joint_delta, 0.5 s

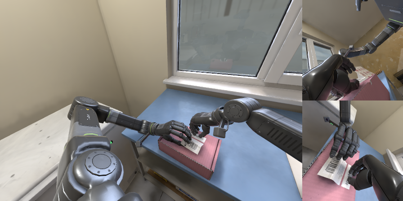R joints 97 -7 -87 69 100 -57 -25, 446 234 95, 3 1 -100, -11 99 0, 8, tips 15 36 124, 21 59 125, 4 59 125, -13 60 122, -27 62 110. L joints 57 89 -89 114 31 63 30, 358 236 117, 38 -86 -34, -10 33 -94, 31, tips 14 -21 124, 21 -67 125, 4 -67 126, -12 -67 121, -27 -70 110. Torso joints 196. Base. Head 54 29. Camera 119 77 519, 44 71 -55, 80 -59 -11

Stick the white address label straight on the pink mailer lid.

R499500498499498500499503t500498501i500502501m500501500l500499500 L503507505521504485498498t501498500i501499500m500500500r500499501l500500500 B500500500 E500500
